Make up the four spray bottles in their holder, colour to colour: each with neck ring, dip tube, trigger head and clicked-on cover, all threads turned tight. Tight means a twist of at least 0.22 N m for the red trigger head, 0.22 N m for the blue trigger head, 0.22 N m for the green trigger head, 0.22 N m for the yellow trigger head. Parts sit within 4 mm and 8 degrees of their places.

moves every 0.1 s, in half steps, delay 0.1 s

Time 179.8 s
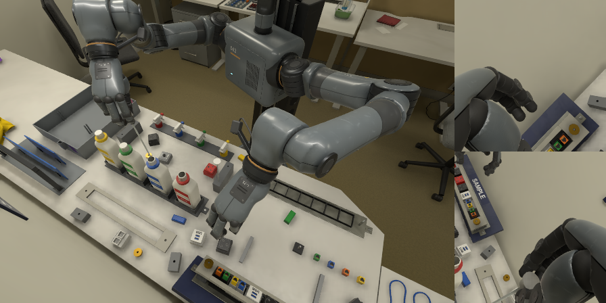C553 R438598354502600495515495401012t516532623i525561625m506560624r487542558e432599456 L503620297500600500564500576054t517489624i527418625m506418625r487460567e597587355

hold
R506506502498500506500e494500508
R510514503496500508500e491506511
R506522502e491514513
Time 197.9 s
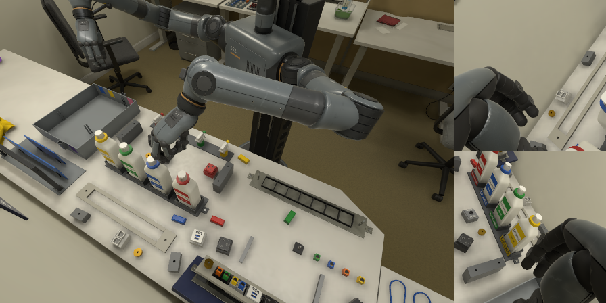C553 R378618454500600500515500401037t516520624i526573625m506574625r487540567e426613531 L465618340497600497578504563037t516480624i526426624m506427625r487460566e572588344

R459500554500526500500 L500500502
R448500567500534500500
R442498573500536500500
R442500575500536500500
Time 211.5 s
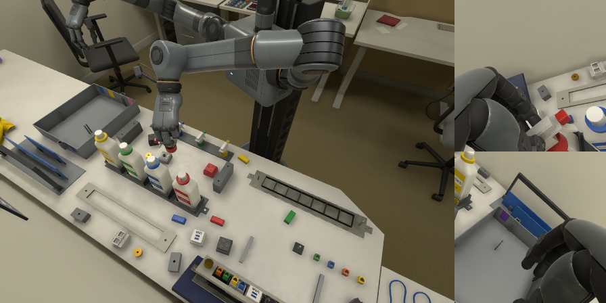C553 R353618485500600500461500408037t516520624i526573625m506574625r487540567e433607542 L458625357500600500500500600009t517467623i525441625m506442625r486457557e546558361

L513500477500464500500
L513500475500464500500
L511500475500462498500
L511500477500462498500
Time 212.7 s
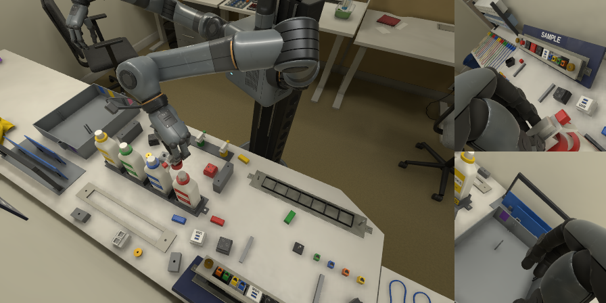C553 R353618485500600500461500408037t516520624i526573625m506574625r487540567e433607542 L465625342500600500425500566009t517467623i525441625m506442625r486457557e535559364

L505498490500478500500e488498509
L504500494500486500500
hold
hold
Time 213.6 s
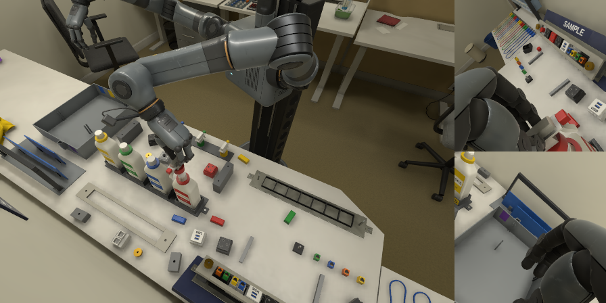C553 R353618485500600500461500408037t516520624i526573625m506574625r487540567e433607542 L467626340500600500414500552009t517467623i525441625m506442625r486457557e532558366

L506524500
L502518500
hold
hold
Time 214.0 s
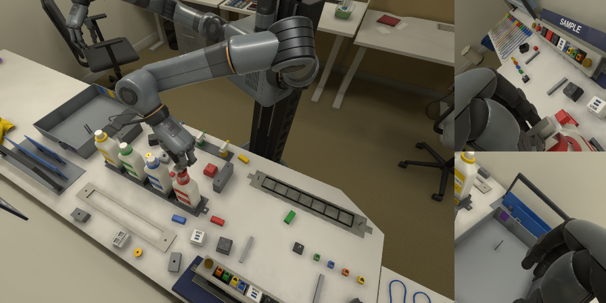C553 R353618485500600500461500408037t516520624i526573625m506574625r487540567e433607542 L468630340500600500416500554009t517467623i525441625m506442625r486457557e533559364

hold
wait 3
L500498498
hold
hold
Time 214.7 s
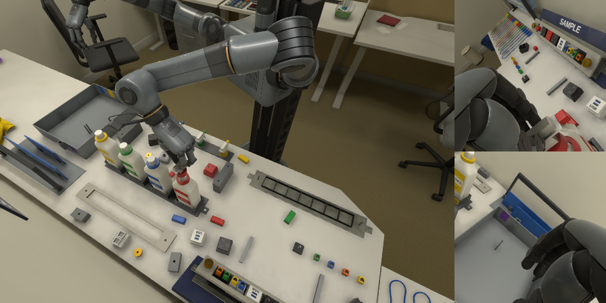C553 R353618485500600500461500408037t516520624i526573625m506574625r487540567e433607542 L468630340500600500416500554009t517467623i525441625m506442625r486457557e533559364

hold
L500508502
L500514502
L500518500
L502516500t502481493m500511495
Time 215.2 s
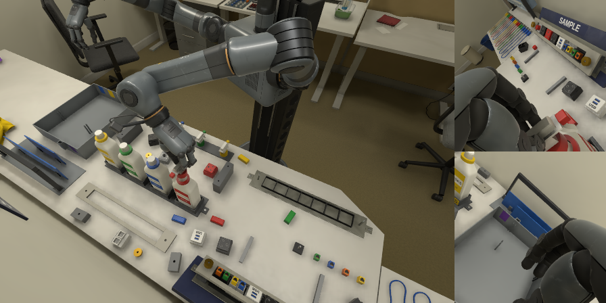C553 R353618485500600500461500408037t516520624i526573625m506574625r487540567e433607542 L468632340500600500416500554009t517467623i525441625m506442625r486457557e533559364

L502510500
hold
hold
L500500502
L500502502
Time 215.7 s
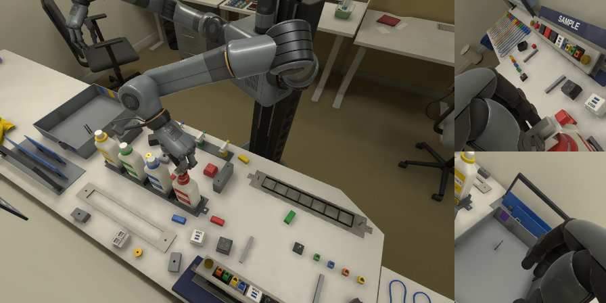C553 R353618485500600500461500408037t516520624i526573625m506574625r487540567e433607542 L468634340500600500416500554009t517467623i525441625m506442625r486457557e532560364

L498510500
L496516500500504500500
L498512500500524500500
L500506500500550500500e532490494
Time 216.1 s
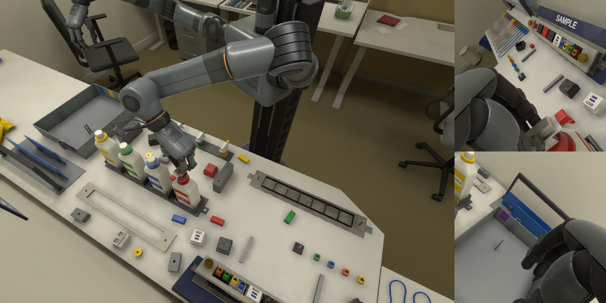C553 R353618485500600500461500408037t516520624i526573625m506574625r487540567e433607542 L467636340500600500417500557009t517467623i524442625m506442625r486457557e532561363

L502506496500578502500
L502504496500598502500e579492479
L502504496500606502500
L500504498500608502500
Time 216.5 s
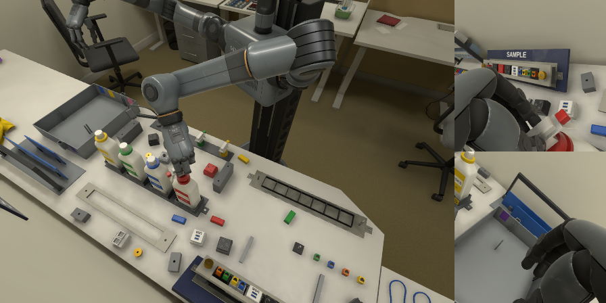C553 R353618485500600500461500408037t516520624i526573625m506574625r487540567e433607542 L467636340501600500464500593009t517468624i524442624m506442624r486457557e543559361

L500504498500610502500e608542460
L500504498500610502500
L500502498500608502500
L500502500500608502500
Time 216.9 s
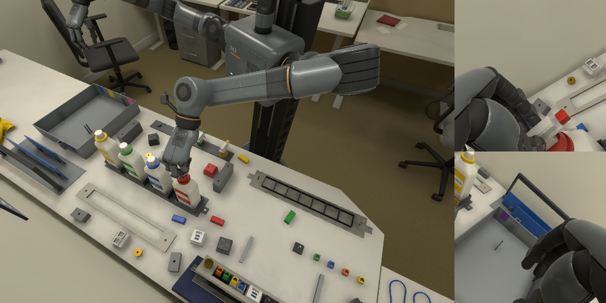C553 R353618485500600500461500408037t516520624i526573625m506574625r487540567e433607542 L467636339501600500543500590009t517468624i524442624m506442624r486457557e564566353

L498500500500604502500
L498500500500596502500e544524499
L498500498500590504500
L498500498500584502500
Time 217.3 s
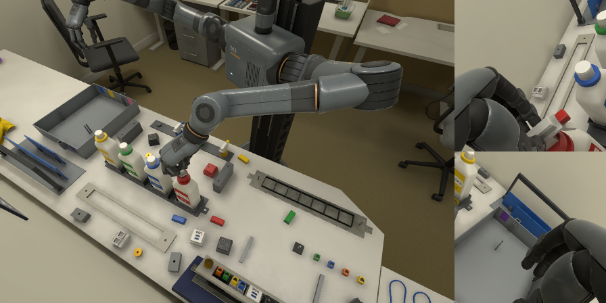C553 R353618485500600500461500408037t516520624i526573625m506574625r487540567e433607542 L467637339501600500593499537009t517468624i524442624m506442624r486457557e578574351

L500500498500580500500e489522487
L498500500500582500500e477534477
L498498502500588500500e464538472
L498498504500596500500
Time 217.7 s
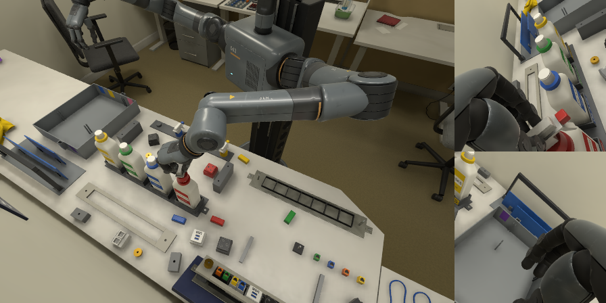C553 R353618485500600500461500408037t516520624i526573625m506574625r487540567e433607542 L466637339500600500597499476009t517468624i524442624m506442625r486457557e577578349

L500500504500602500500
L500498504500594500500
L500498502500576500500t501479493i499509497m500510495
L500500502498548500500
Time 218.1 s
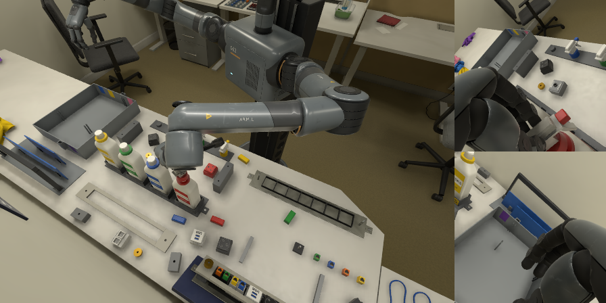C553 R353618485500600500461500408037t516520624i526573625m506574625r487540567e433607542 L466637340499600500559501419009t517468624i524442624m506442625r486457557e563584344

L502500502498520498500
hold
hold
hold
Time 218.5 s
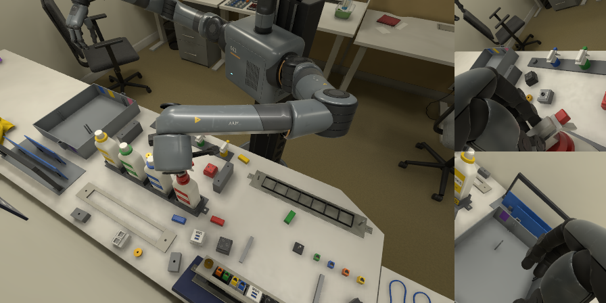C553 R353618485500600500461500408037t516520624i526573625m506574625r487540567e433607542 L466636340500600500546500411009t517467624i525442625m506442625r486457557e558586343

Lt501481493i499509497m500510495
Lt500491497i500504499m500505498
Lt500501500i500499500m500499500
hold
Lt500501500i500498500m500498500
Lt500502500i500498500m500497500
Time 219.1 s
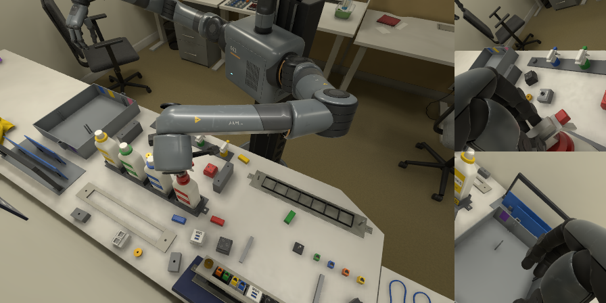C553 R353618485500600500461500408037t516520624i526573625m506574625r487540567e433607542 L466637340500600500546500411012t517469624i525440625m506441625r486457557e558585343

Lt500503500i500497500m500496500
Lt500508500i501491500m500490500r500502504
Lt500505500m500492500r500503506
Lr500502507
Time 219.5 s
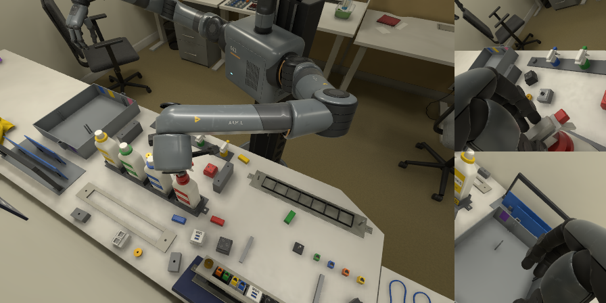C553 R353618485500600500461500408037t516520624i526573625m506574625r487540567e433607542 L466636340500600500546500411024t517475624i525434625m506434625r487458559e558585343

Lr500501506
hold
L500500500
Lr500500501
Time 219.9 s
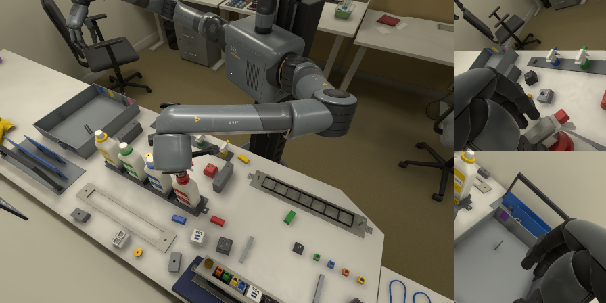C553 R353618485500600500461500408037t516520624i526573625m506574625r487540567e433607542 L466636340500600500546500411029t517476624i526430625m506431625r487460566e558585343

hold
L500488500
L500470500
L500468500500486500500
L502486500500462500500
L502498500502434500500e561484511
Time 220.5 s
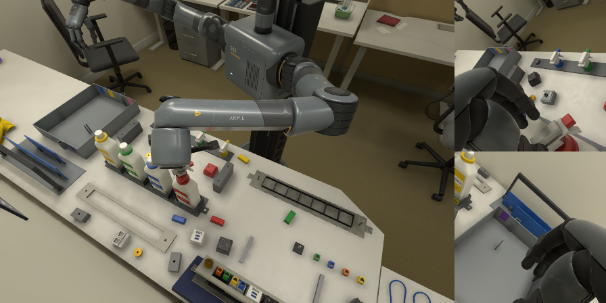C553 R353618485500600500461500408037t516520624i526573625m506574625r487540567e433607542 L466632340500600500550500413029t517476624i526430625m506431625r487460566e558584344

L504500500502412500500
L504498500502402500500
L502498500500404500500
L500500502500408500500
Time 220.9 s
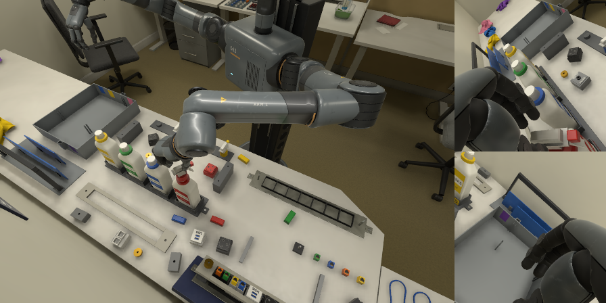C553 R354618485500600500461500408037t516520624i526573625m506574625r487540567e433607542 L466632340501600500590499457029t517476624i526430625m506431625r487460566e573581346

L498502502500412502500
L500502502500412502500
L500500502500410500500e498488504
L500500500502406500500
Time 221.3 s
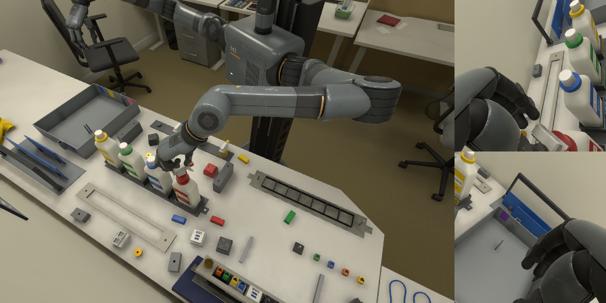C553 R353618485500600500461500408037t516520624i526573625m506574625r487540567e433607542 L466632340500600500597500524029t517476624i526430625m506431625r487460566e581581349

L498500500502402500500
L500502500500396498500
L500502500500394498500
L500502500500394498500e406468503
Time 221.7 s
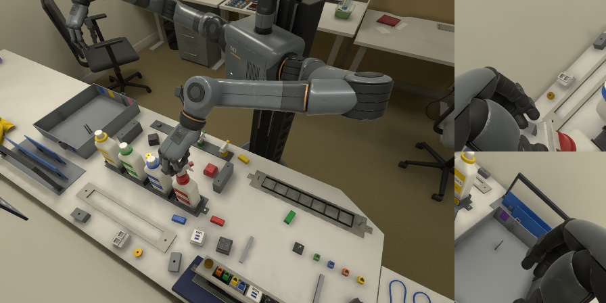C553 R354618485500600500461500408037t516520624i526573625m506574625r487540567e433607542 L466632340500600501556499583029t517476624i526430625m506431625r487460566e572577348

L500502500500394498500
L500500500500394498500
L500500502502408498500e413486517
L500502502502428496500e433484520
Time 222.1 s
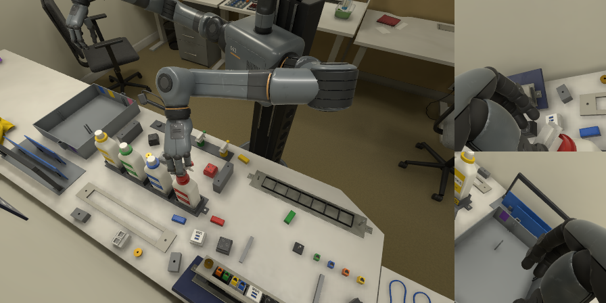C553 R353618485500600500461500408037t516520624i526573625m506574625r487540567e433607542 L466632340499600500481500598029t517476624i526430625m506431625r487460566e552572349

L502500500502456498500
L502498502500482498500
L502500500
hold
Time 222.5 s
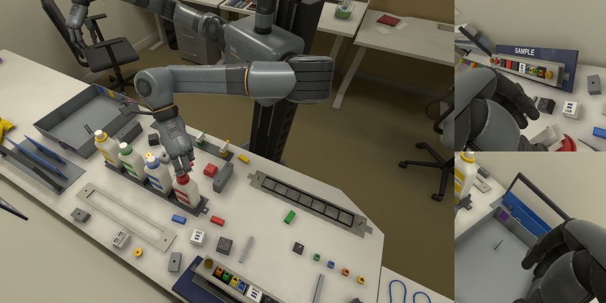C553 R353618485500600500461500408037t516520624i526573625m506574625r487540567e433607542 L466631340500600500447500585029t517476624i526430625m506431625r487460566e543570352

hold
hold
L498516502t500495500i500505500m500504500
L498530502t500494500i499506500m500505500e494504500
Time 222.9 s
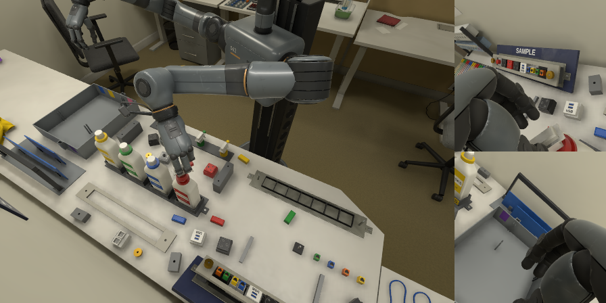C553 R353618485500600500461500408037t516520624i526573625m506574625r487540567e433607542 L466632340500600500447500585029t517476624i526430625m506431625r487460566e543570352

L498528502i499506500m500505500
L498514502t500495500i499507500m500505500
Lt500495500i499507500m500505500
L502500500t500495500i500502500m500506500
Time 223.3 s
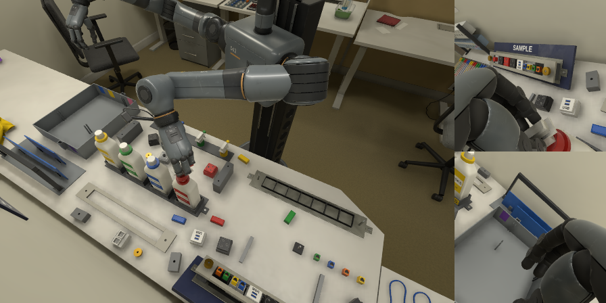C553 R353618485500600500461500408037t516520624i526573625m506574625r487540567e433607542 L466637340501600500447501585015t517469624i525438625m506437625r487460566e541571352

Lt500500499i500500499m500503500
L500502500500504500500t501492497i499506498m500503498r500500499
L500502500500524502500r500500498
L500502498500550502500
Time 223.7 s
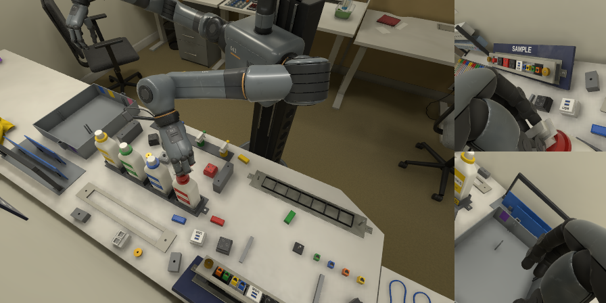C553 R353618485500600500461500408037t516520624i526573625m506574625r487540567e433607542 L466637340500600500450501587012t517468623i525440625m506440625r487460566e542571352

L502502498500576500500r500499498
L502500500500596500500m500501500r500499498e585510485
L500500500500604502500
L500500500500606502500
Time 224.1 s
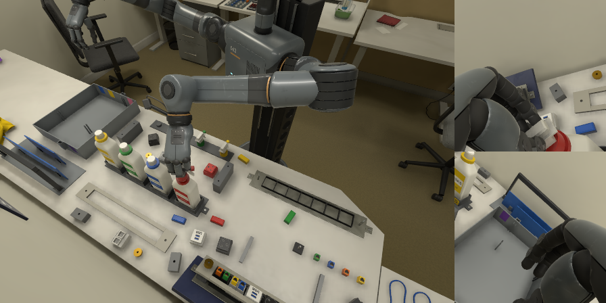C553 R353618485500600500461500408037t516520624i526573625m506574625r487540567e433607542 L466637340500600500508500600011t517468623i525440625m506440624r487459563e555573349

L500500500500606502500
L500498502500606502500e582522505
L500498500498602502500
L500498500498598502500
